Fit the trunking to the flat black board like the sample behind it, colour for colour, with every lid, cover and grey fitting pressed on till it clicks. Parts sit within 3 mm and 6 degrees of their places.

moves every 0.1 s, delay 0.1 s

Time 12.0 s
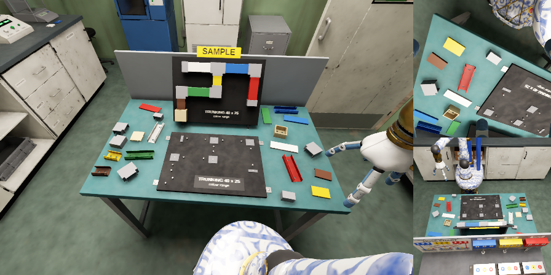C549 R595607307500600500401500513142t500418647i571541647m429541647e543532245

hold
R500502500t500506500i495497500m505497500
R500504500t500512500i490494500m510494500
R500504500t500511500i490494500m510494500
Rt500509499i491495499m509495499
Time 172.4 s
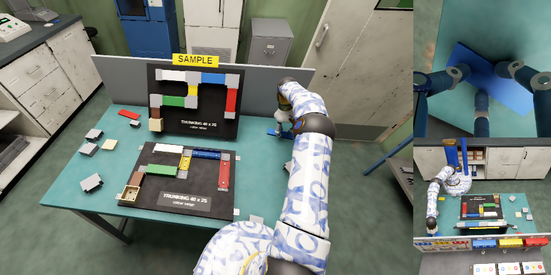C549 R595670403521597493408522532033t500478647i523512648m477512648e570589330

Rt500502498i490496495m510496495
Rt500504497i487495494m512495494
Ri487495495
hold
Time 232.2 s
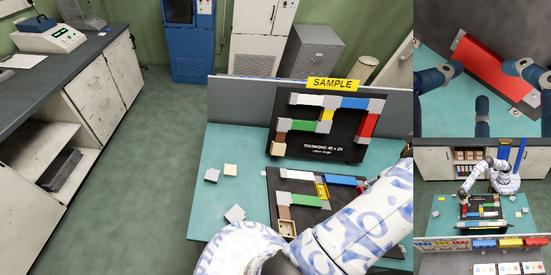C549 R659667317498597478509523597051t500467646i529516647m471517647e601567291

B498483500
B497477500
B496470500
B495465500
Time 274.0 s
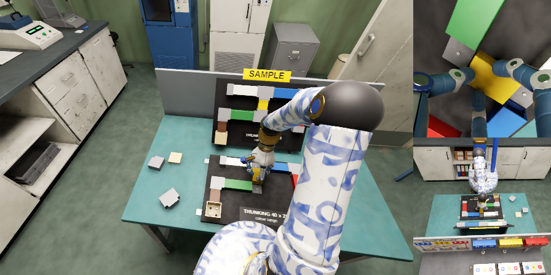C549 R554674346497598479514522597029t500482644i523508646m477508646e556550306

Rt500477503i515513501m485513501
R500499500t500484501i516513501m485513501
R500498500i508507500m492507500
R500493500m497503500
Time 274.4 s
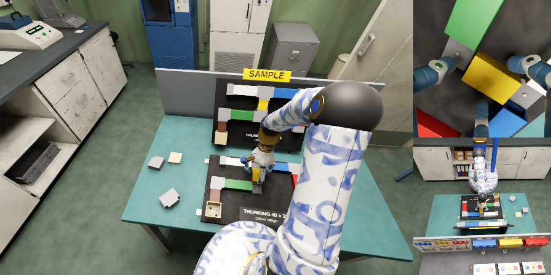C549 R554674346497598479514522597069t500457647i537521647m463521647e556551306

R499488500
R492485502
R482487504
R468492509
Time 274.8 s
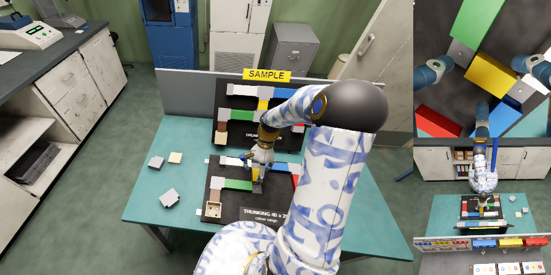C549 R552669346497598479514521597073t500456646i539522646m462523647e555549304

R456497512
R448499514
R445500515
R443500515
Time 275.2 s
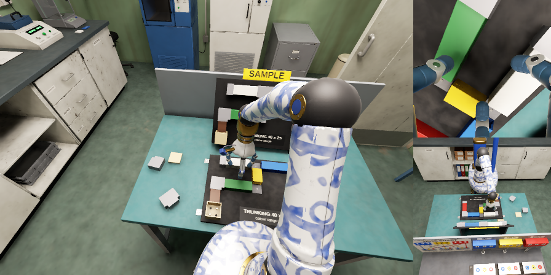C549 R532668352497598478514522596073t500456646i539522646m462523647e548550307

R444500515e480512514
R444500515501501501500
R444500515
R443500514
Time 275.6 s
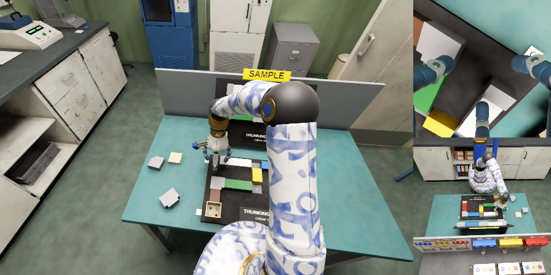C549 R507668358497598478515522596073t500456646i539522646m462523647e538555313

R444500514
R445500515
R445500514
R450501513
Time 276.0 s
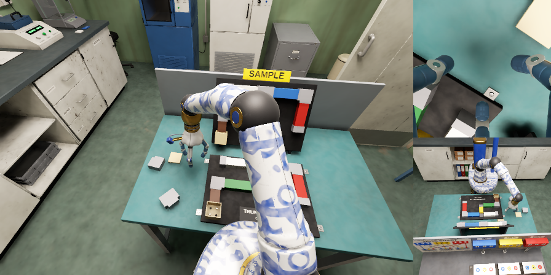C549 R483668365497597478515523596073t500456646i539522646m462523647e525564319

R456503512500500500500
R465508510
R474513507
R487514503
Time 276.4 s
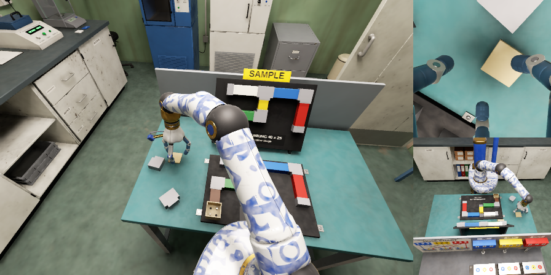C549 R465670369497597477516523596073t500456646i539522646m462523647e513576323

R496514501
R500509500
hold
hold
